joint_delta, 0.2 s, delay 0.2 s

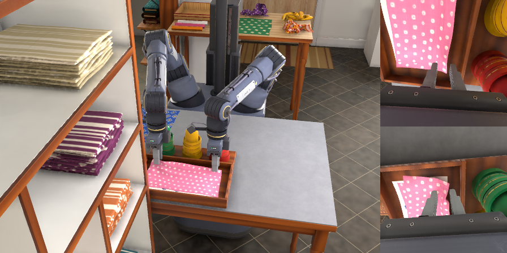R joints -18 52 -13 59 -12 68 103, 627 -128 55, 8 0 -100, -100 0 -8, 24. L joints -8 56 19 56 -38 75 -60, 628 82 54, 8 0 -100, -100 0 -8, 24. Torso joints 399. Base. Camera 1716 233 940, -82 -18 -55, -20 98 -2

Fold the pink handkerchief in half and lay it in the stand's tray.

R492489501451507587494500 L484490507448521584480500 B500500500
